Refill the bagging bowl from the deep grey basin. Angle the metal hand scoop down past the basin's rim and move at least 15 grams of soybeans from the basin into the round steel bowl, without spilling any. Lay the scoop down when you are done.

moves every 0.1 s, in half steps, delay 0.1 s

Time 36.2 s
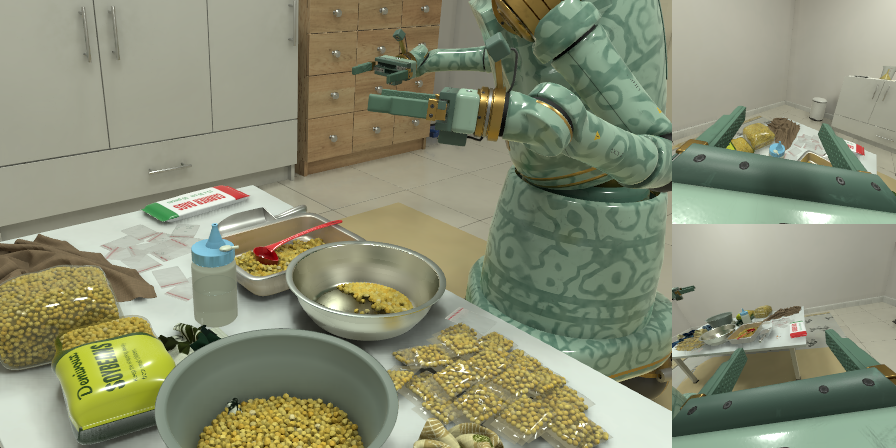C523 R530581682433507426426498567110e627562687 L517546463403493523522510597102e630573484

L440472508532516511500e440522454
L438484514534516506497
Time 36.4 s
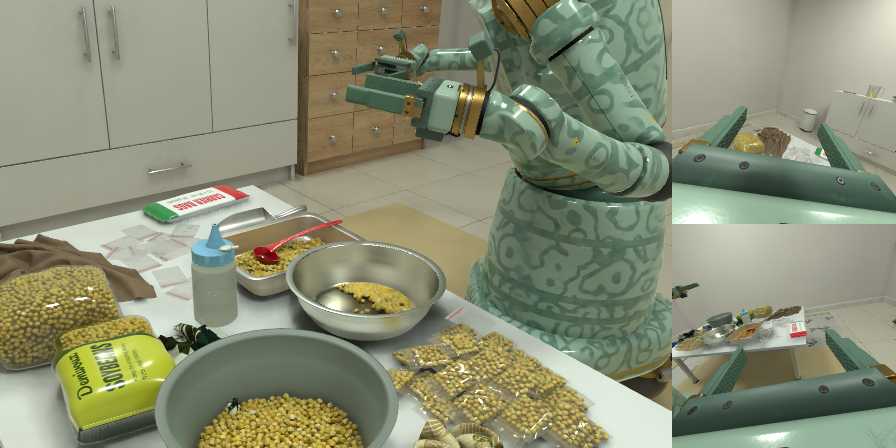C523 R530581682433507426426498567110e627562687 L510543464405486527528500596099e624576479

L437502524536516497500
L437518531536516490500
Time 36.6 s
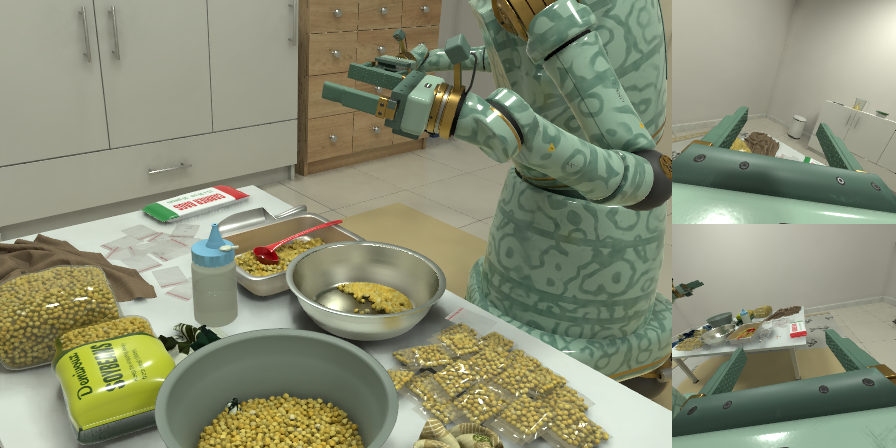C523 R530581682433507426426498567110e627562687 L504543466407482531533487593096e618577474

L442536539533514485500
L446552546531512477495
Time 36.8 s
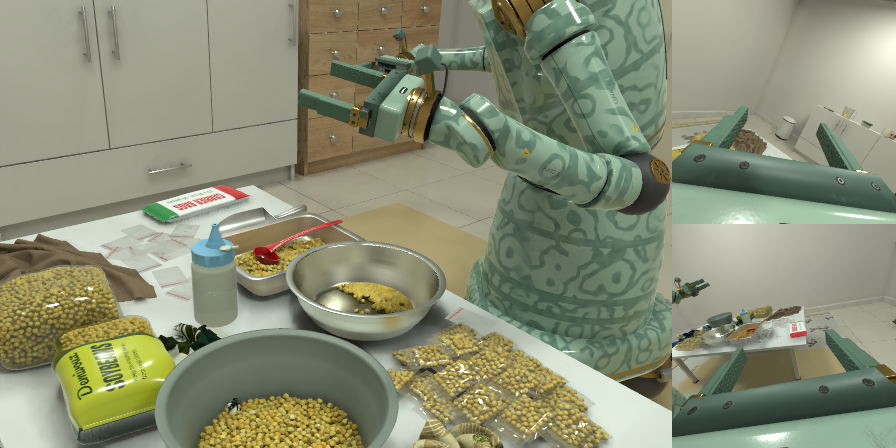C523 R530581682433507426426498567110e627562687 L497546470407483534537474589096e615576471

L452566556528508472500
L462576562525506469497e492476463
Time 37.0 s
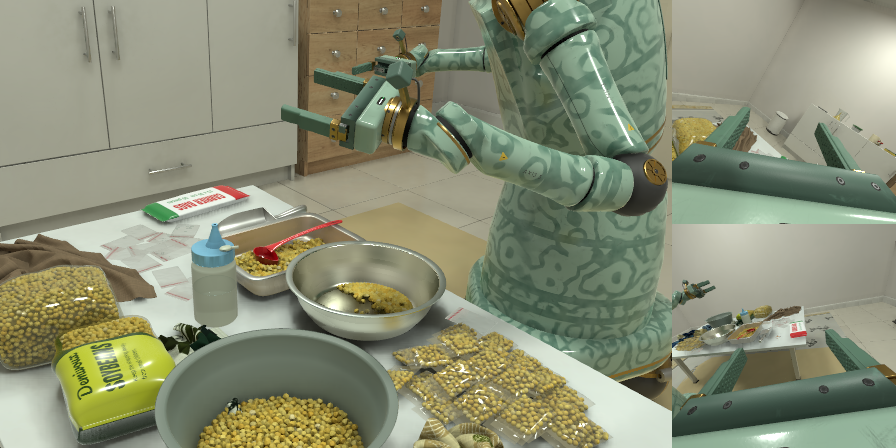C523 R530581682433507426426498567110e627562687 L492553476407488536537462585091e613574466

L471584569521502469500e493452441
L478590576517500466497e475404396
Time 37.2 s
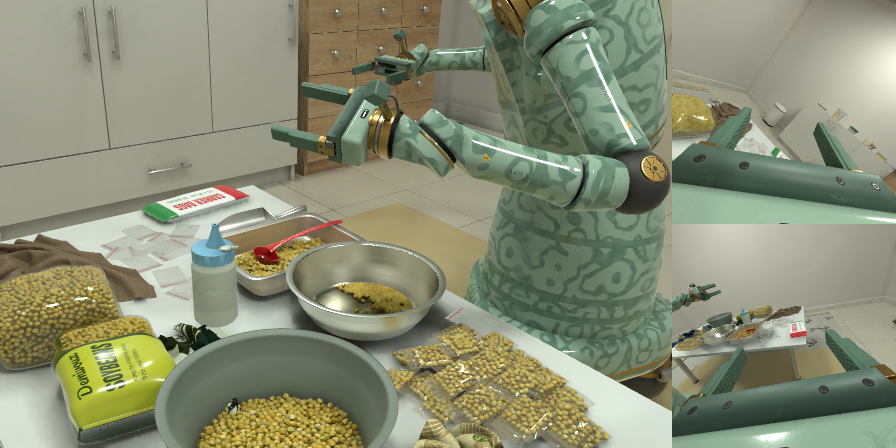C523 R530581682433507426426498567110e627562687 L488562483407496536533451581088e612571462

L489590579505496469500e437366367
L497590581489496474500e394370381
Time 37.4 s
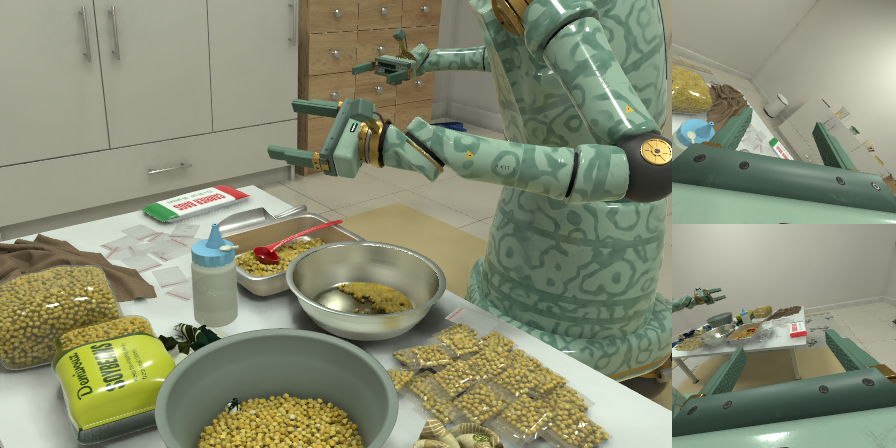C523 R530581682433507426426498567110e627562687 L487571491407505535527446579085e606558448

L504582570474496480500
L507564554465498488495
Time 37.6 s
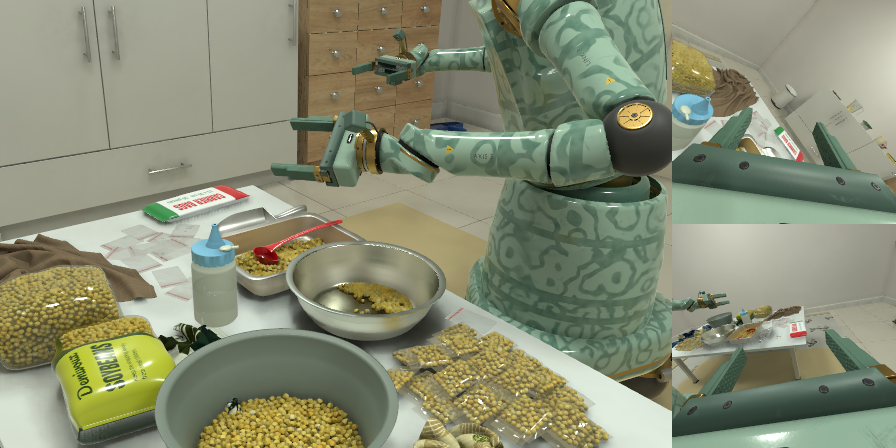C523 R530581682433507426426498567110e627562687 L487580499407514533522451584085e594548440

L511554545460500491500
L508542542459504494497
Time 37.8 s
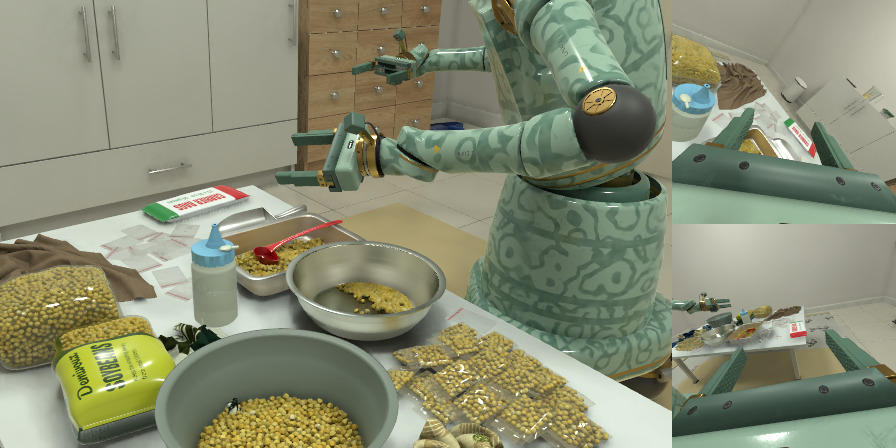C523 R530581682433507426426498567110e627562687 L488585504407521530521463590080e586547439

L509536539459506494500
L508532537460508496497
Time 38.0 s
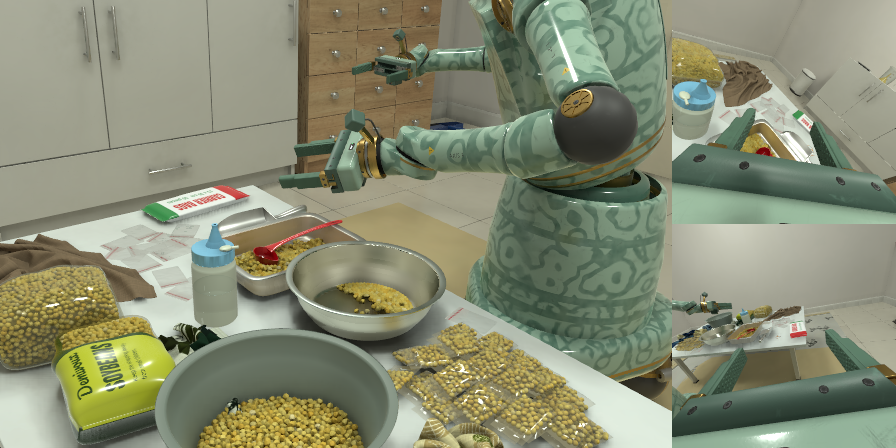C523 R530581682433507426426498567110e627562687 L489589508408527528522476595077e582548439

L507528535461508497500
L507524535461510497500
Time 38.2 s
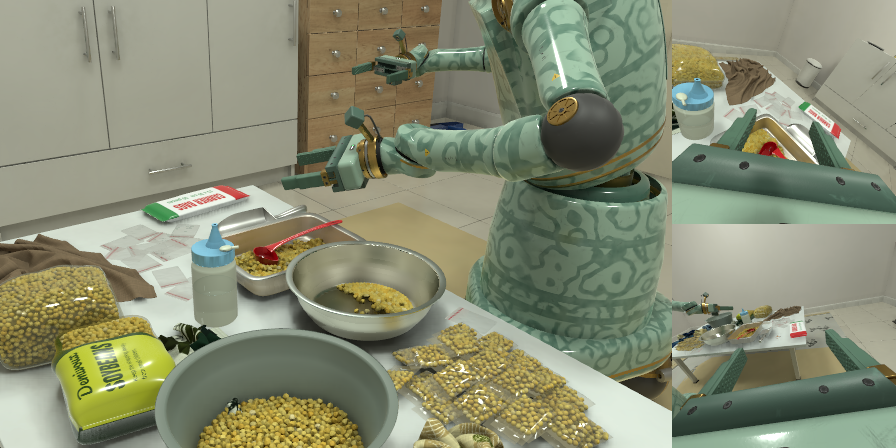C523 R530581682433507426426498567110e627562687 L490592511409532527525489596074e580551441

L508524533461512497500
L507522531461512497495
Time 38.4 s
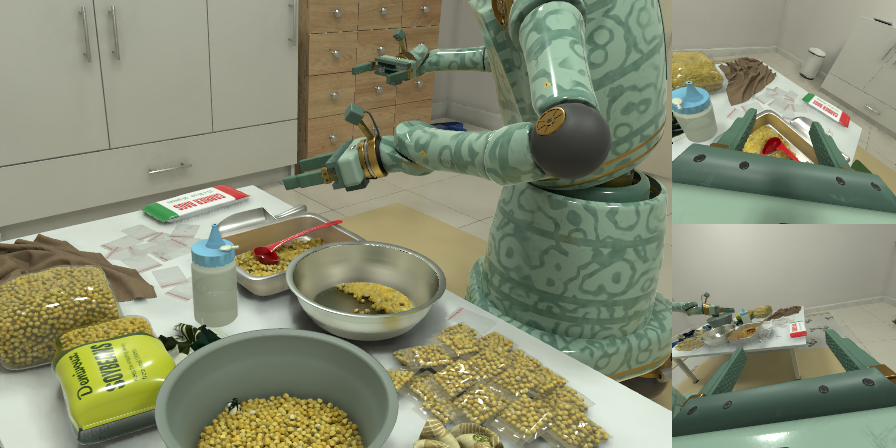C523 R530581682433507426426498567110e627562687 L491595515411536526529503596074e578554442

L507520531461514497500
L505518532461514497497
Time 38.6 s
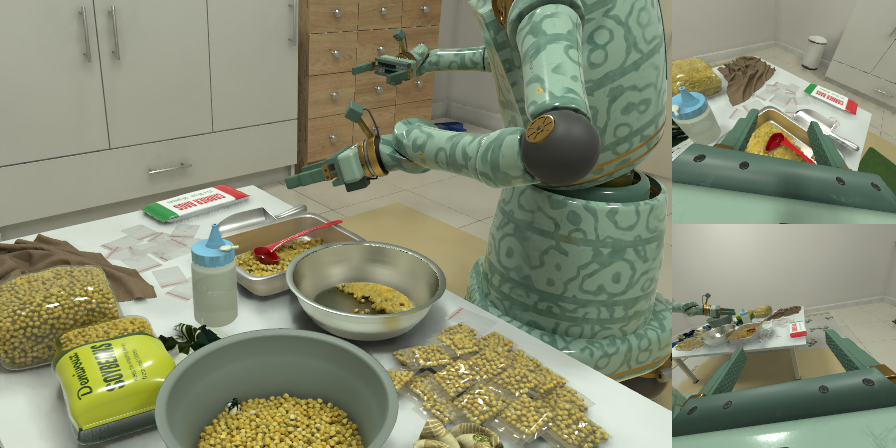C523 R530581682433507426426498567110e627562687 L492597518412541525533516593069e575557444

L505518532464516498500
L505518532464516498497
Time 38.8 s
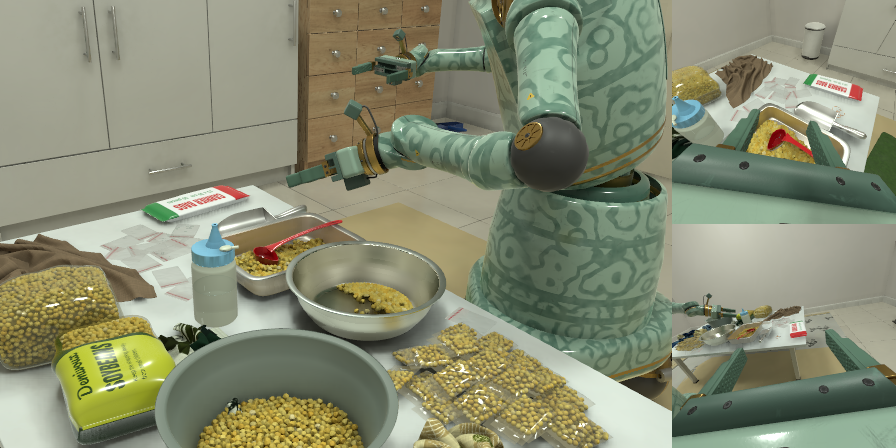C523 R530581682433507426426498567110e627562687 L492599522414544524538528588066e573560446

L505518532463516496500
L505516532463516496500
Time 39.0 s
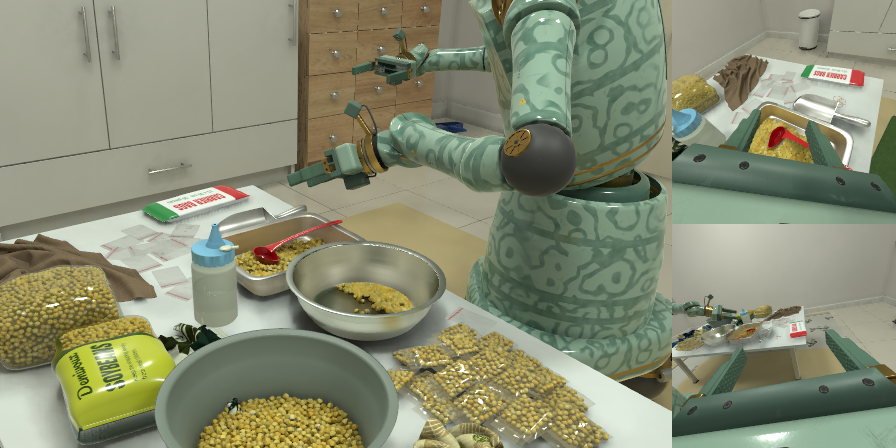C523 R530581682433507426426498567110e627562687 L493601525415548523544539581063e570563448

L503514533465518495500
L503516536466520494495
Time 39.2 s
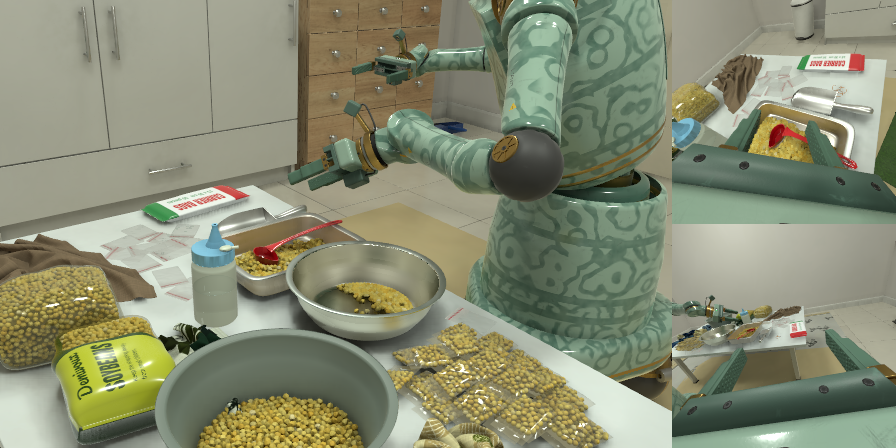C523 R530581682433507426426498567110e627562687 L493603529417552521549548573063e567565451

L501514537466522494500
L503512536466522494497
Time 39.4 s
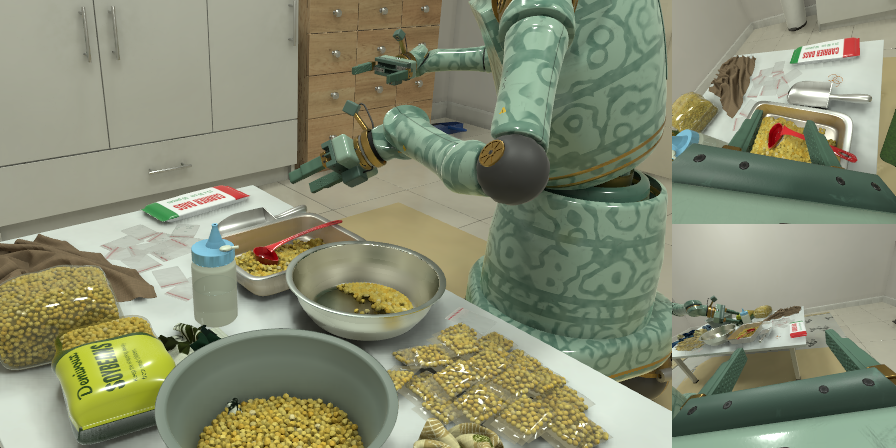C523 R530581682433507426426498567110e627562687 L493605533420556521555555562058e564567454

L500512535466522494500
L500510535468522493497
